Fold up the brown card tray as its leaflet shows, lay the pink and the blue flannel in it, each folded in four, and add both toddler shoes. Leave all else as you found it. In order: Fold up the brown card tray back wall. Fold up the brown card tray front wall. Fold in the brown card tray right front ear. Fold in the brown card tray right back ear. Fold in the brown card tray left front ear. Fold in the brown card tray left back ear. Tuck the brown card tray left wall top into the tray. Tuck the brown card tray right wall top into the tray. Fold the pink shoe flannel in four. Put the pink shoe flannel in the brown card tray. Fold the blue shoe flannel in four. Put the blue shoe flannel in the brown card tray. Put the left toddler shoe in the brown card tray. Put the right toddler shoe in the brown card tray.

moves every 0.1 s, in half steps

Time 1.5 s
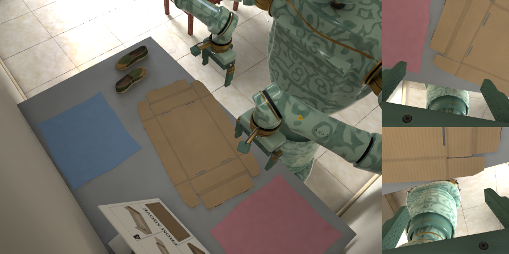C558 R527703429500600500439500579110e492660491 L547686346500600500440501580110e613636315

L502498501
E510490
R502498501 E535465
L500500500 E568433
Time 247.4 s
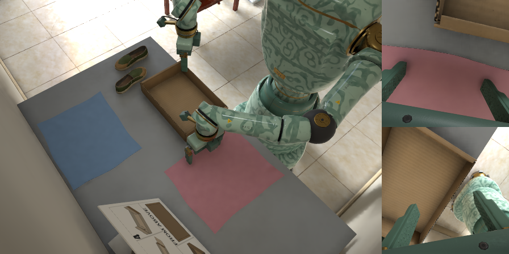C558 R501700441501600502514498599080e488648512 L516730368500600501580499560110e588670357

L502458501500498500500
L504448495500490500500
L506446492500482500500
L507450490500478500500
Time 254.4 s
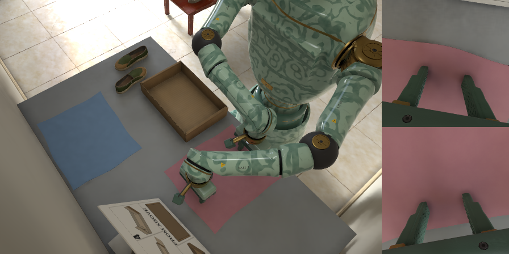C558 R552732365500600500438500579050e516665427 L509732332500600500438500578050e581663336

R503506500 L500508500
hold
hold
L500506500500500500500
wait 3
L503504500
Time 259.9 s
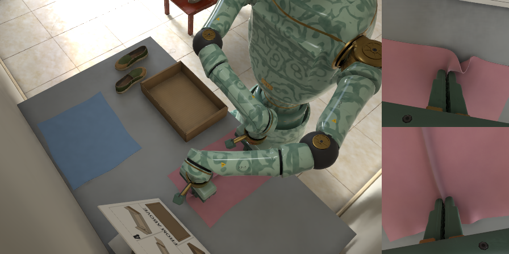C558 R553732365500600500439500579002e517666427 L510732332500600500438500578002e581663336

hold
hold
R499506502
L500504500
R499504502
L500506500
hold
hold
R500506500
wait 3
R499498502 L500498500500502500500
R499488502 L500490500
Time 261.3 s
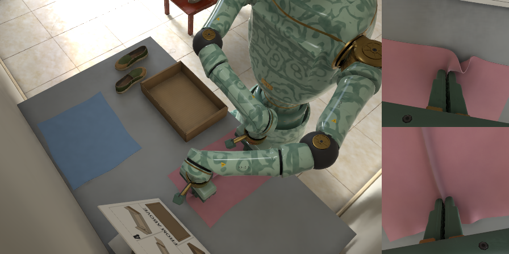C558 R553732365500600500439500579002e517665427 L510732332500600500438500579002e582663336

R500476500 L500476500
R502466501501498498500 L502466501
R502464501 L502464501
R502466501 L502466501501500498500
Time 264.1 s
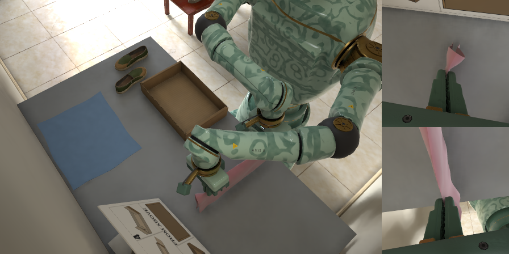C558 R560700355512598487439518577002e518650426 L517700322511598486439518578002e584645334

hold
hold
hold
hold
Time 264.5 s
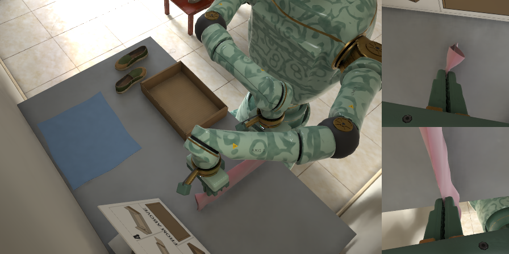C558 R560700355511598487439518577002e518650426 L517700322511598486439518578002e584645334

hold
hold
hold
hold
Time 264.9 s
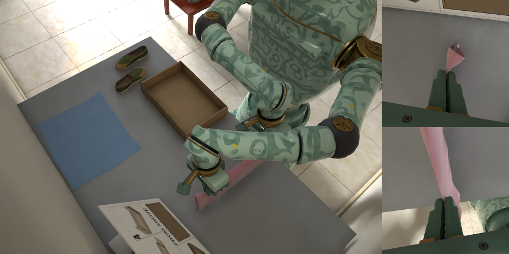C558 R560700355511598487439518577002e518650426 L517700322511598486439518578002e584645334

hold
hold
R499502504e496512502 L498502503
R498508506497500500500e489516504 L496508505498500499500
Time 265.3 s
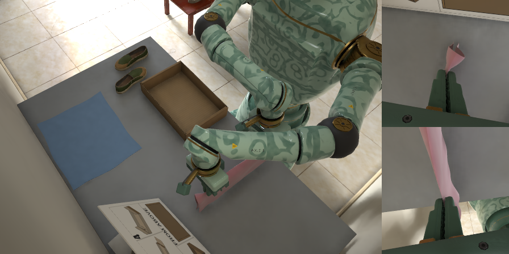C558 R560701356512598486439518577002e518650426 L517700323511598486439518578002e584645334

R494514508496500499500 L495514509497500498500
R491518511497500498500 L493518512495500496500
R491516515495500496500 L491516515495500496500
R489514517 L489514517497500498500
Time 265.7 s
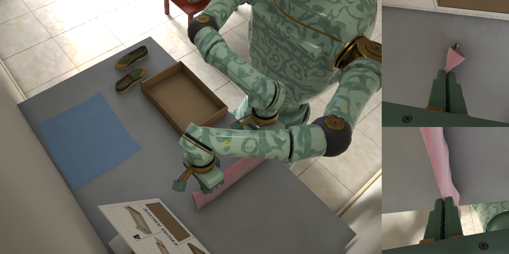C558 R558705358513598483439521577002e513654428 L515704325513598483440521577002e581646336

R488512519498500496500 L487512517497500498500
R488510519498500496500 L487510517497500498500
R485510519497500498500 L488510519496500499500
R485510519 L488510519496500499500
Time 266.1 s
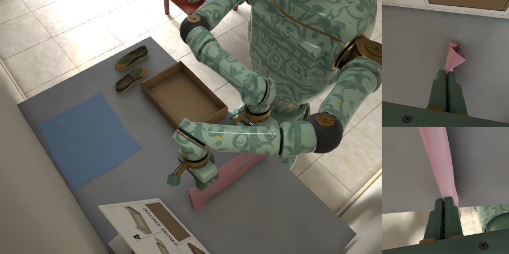C558 R555707362515597481440524576002e507657432 L512707329515597481440524576002e578647338

R488512519498500499500 L488512519
R487514517 L487514517498500499500
R488514516498500499500 L487514517498500499500
R489514517497500498500 L488514519497500498500
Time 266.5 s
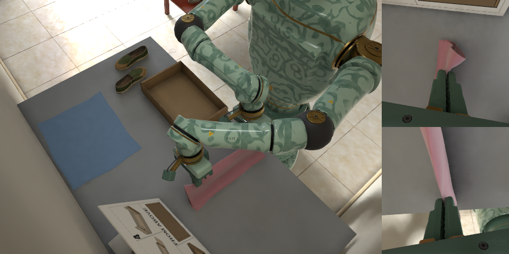C558 R552710365516597480440526576002e503659435 L509710333516597479440526576002e574649341

R488514519 L489514517
R488514519498500499500 L489514517498500499500
R488516516498500499500 L488514516498500499500
R489518514498500499500 L489516517497500498500
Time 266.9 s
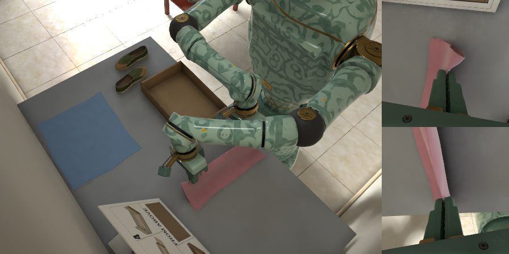C558 R550714369517596478440528575002e499662439 L507713336517596478441528576002e570651344

R489516514498500499500 L491516515
R491516515497500498500 L491516515
R491518515 L489516514498500499500
R489518514498500499500 L489518514
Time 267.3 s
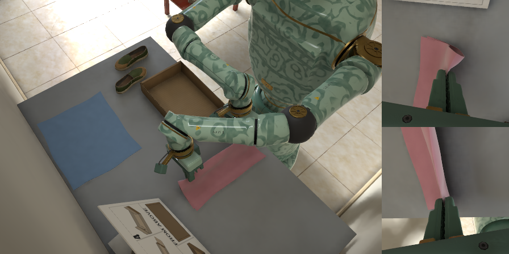C558 R547718372519595477441530575002e495666443 L504717339518596477441530575002e567653348

R488516516498500499500 L491518515496502499500
R491518515 L491518515
R491518515498500499500 L489516517498500499500
R489518514497502498500 L489516514498500499500
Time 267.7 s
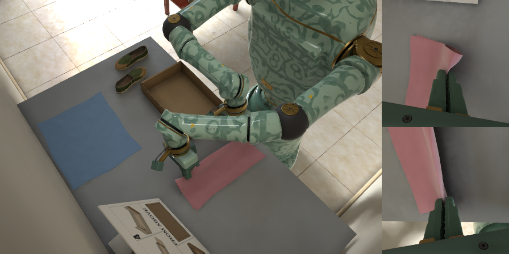C558 R545721375520595476441531575002e493669447 L502721342519595475442531575002e564656351

R489516514e489524524 L489518514497500498500
R491518515498500499500 L491518515
R491518515498500499500 L491516515497500498500
R491518515497500500500 L492518514
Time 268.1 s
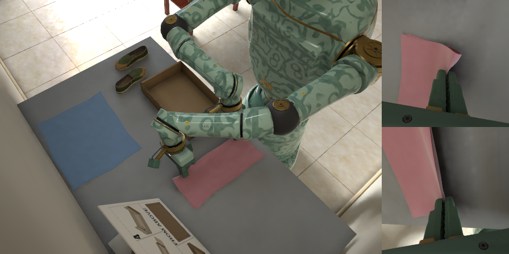C558 R543725378521594474442533574002e490673452 L500725345521594473442534574002e561659356

R488518516498500499500 L489518514
R491516515 L489516514
R491512511 L492514514
R494510508 L494508508497500500500
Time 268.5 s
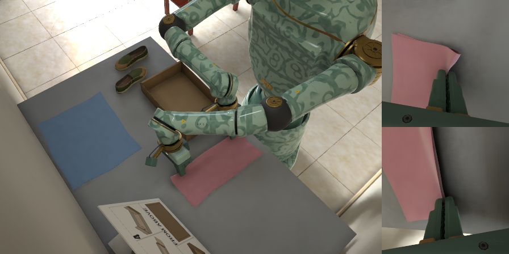C558 R541729381521594473442534574002e489675455 L498729348521594473442534574002e558662361

L496504505
hold
hold
R502498501
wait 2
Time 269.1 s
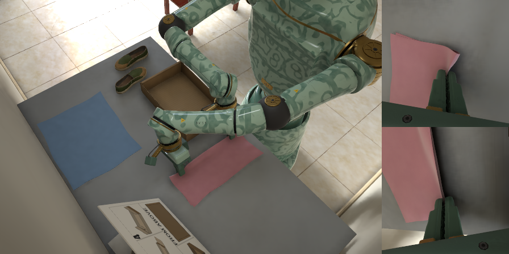C558 R540729381521594474442534574002e488676456 L497729348521594472442535574002e557662362

hold
R500500500499500502523 L502498501500500500523
hold
hold
R502498501
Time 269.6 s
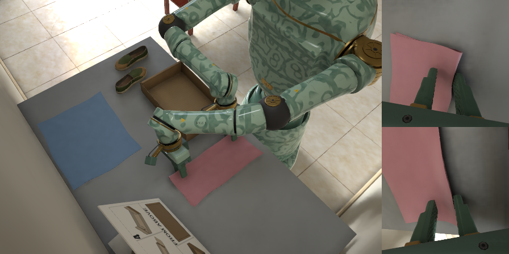C558 R540729381521594473442534574025e488675456 L498729349521594472443535574025e557662362

hold
R500498503
R498492503 L498494503
R495486506 L495486506
R495476509 L494476511
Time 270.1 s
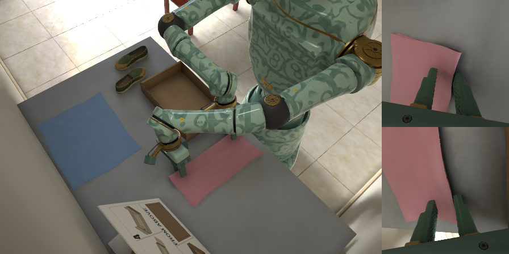C558 R540728382521594473442534574025e488675457 L497728349521594472442535574025e557662363

R493466512 L493466512
R492458514 L492458514
R492454514 L492452514
R495460509 L493458510
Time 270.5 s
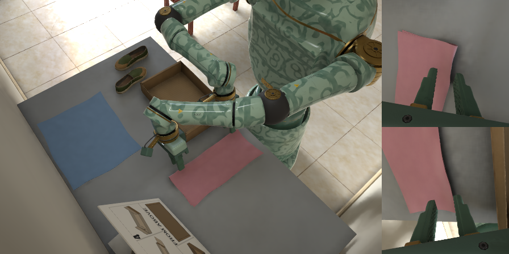C558 R538720385521594473442534574025e485670459 L495720352521594472443535574025e556657364

R498480503
hold
hold
L502498501
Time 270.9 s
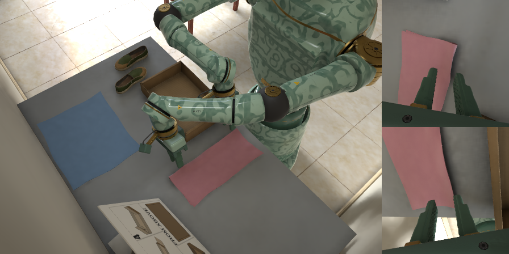C558 R537717385521594473442534574025e485668459 L495717352521594472442535574025e556656365

hold
hold
hold
R494490511502500501540 L506498499504506501535
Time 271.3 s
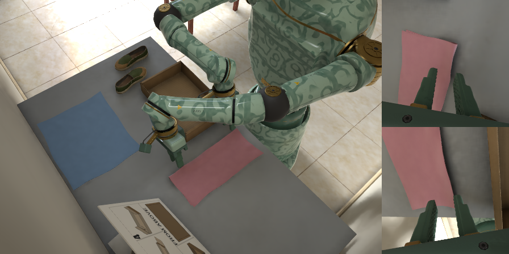C558 R537717385521594473442534574025e485668459 L495717352521594472443535574026e556656365

R485478523505500504540 L512494501508512503500
R475466536510500507540 L519490502514518505500e533480444
R467460546513500510540 L523490503515524507500
R461458551513498510535 L526490500518526506500
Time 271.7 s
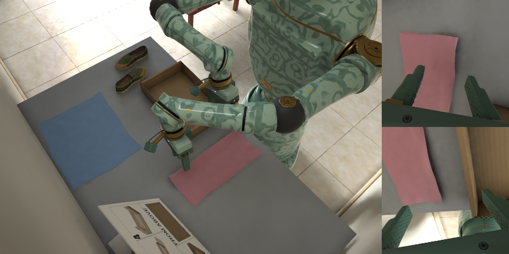C558 R531710393516597480441526576110e482661463 L499716352514597478454525585060e562653354

R457462550511498509500 L526490502518528506500
R453472547510500507500 L526490502517528508500
R446482547508500503500 L526490502517526508500
R442486546508500503500 L526490502518526506500
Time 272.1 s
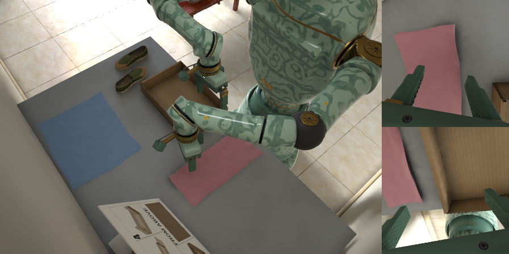C558 R521705403512598485439519577110e478654472 L504714352505599489471512595060e571653343

R439488546505500504500e484490556 L526490502516526505500
R442488546505500504500 L526490502516528505500
R445488546505502504500 L525492504515528504500
R442486546506502505500 L525496504509530502500
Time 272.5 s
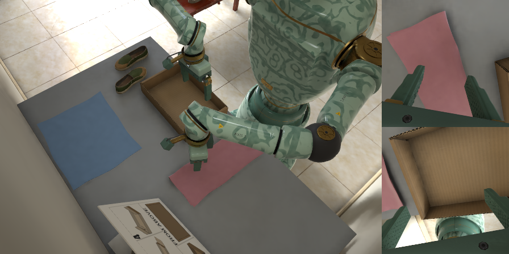C558 R508703413509599489440515578110e475651484 L509712353500600499491501600060e579655337

R442488546506500505500 L523502503503532500500
R442486546505500504500 L520502500500532500500
R442488546505500504500 L520504500500532500500
R440486545506500505500 L522504501500532500500
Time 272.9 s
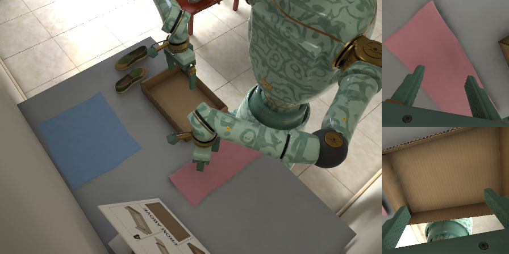C558 R495700423507599492439510579110e474648496 L514713353500600500515500599060e584657334

R443486544506502505500 L520502503500532500500
R443488544505502504500 L519502502500532500500
R442488546505500504500 L520504503500532500500
R442488546506500505500 L522504501501532498500
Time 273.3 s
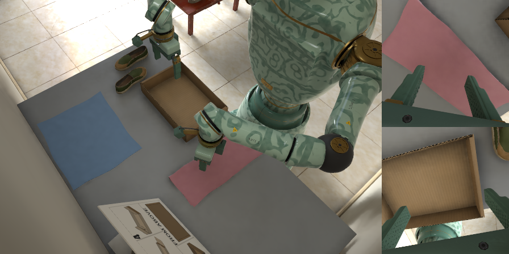C558 R483698432504600496439506579110e475645506 L518714353500600500538500592060e587659332

R443486544506500505500 L522502501501532498500
R443486544505500504500 L519502502500532500500
R444486543505502504500 L519504502500532500500
R454490537505502504500 L522504501500532500500
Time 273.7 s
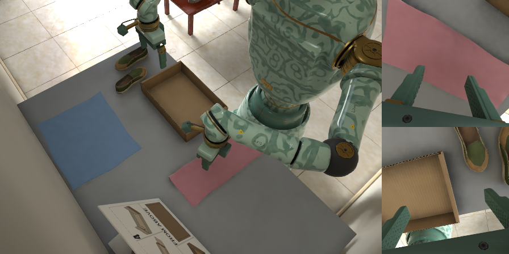C558 R471695442502600499440502580110e477643513 L522715354500600500559500581060e591661330

R468492526 L522502501500532500500
R485496513 L520502500500532500500
L519504502500530500500
L516504502500524500500
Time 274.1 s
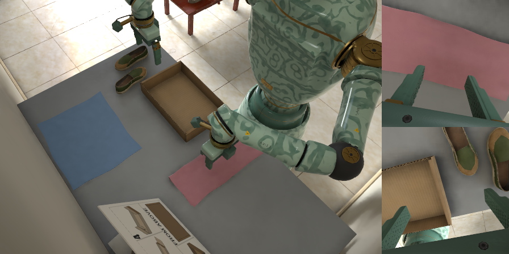C558 R467694444501600500440501580110e477642516 L526716354500600500576500565060e594663329

L512500501498518499500
L507500500498510499500
L504500501500504500500
hold
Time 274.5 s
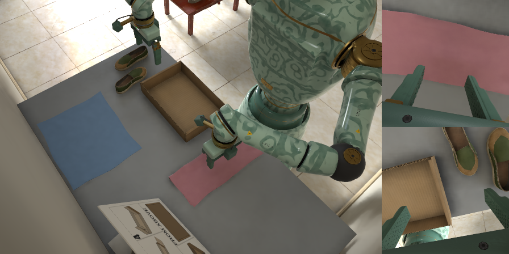C558 R467694444501600500440501580110e477642516 L527716354500600500580500560060e595664328

hold
L500498500
hold
L500504500
L500514503
L501524506
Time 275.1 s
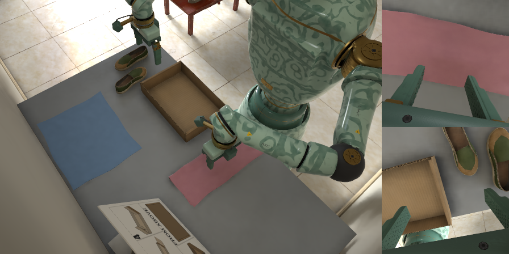C558 R468694444501600500440501580110e477642516 L527717354500600500580500560060e595664328

L500534507500498500500
L498542506
L498546506
L500540507
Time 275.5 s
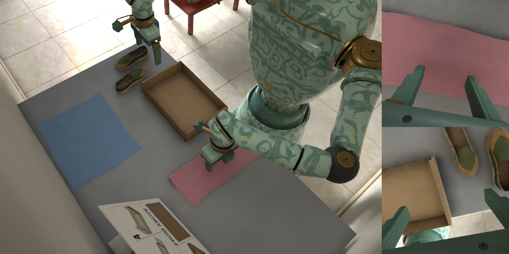C558 R468694444501600500440501580110e477642516 L526726355501600500579500561060e595670329

L501530506
L500516503
L499506502500498500500
hold
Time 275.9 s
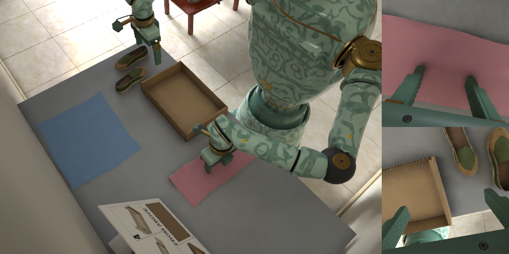C558 R468694444501600500440501580110e477642516 L526730356500600500579500561060e595672330

hold
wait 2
L502500501
L502506501
L503510500
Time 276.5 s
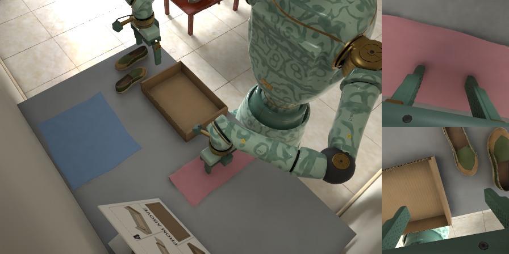C558 R468694444501600500440501580110e477642516 L526731356501600500579500561060e595673330

L502510501
L500508500
L500508500
hold
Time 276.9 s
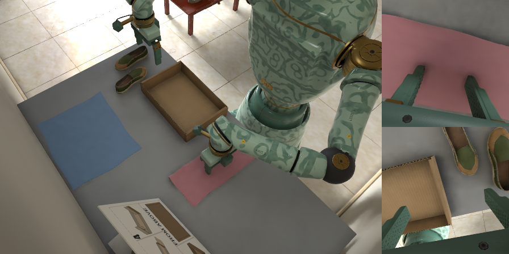C558 R468694444501600500440501580110e477642516 L526732356500600500579500561060e595673330

R500500500502500501500
L502506501
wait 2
R500498500 L500504500
hold
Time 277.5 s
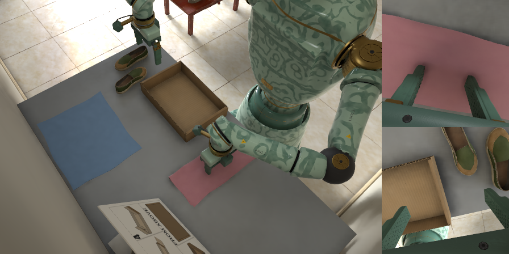C558 R468694444501600501440500580110e477642515 L526732356500600500579500561060e595673330

hold
hold
L502506501500500500497
hold
L502506501500500500497
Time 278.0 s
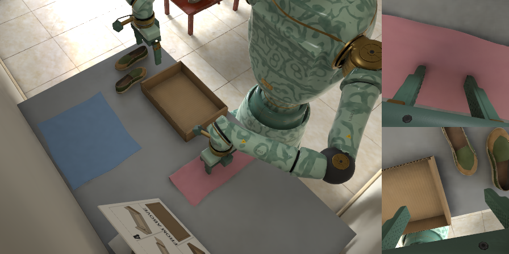C558 R468694444501600501440500580110e477642515 L526732356500600500579500561055e595673330

hold
L501504498500500500497
hold
L500506500500500500497
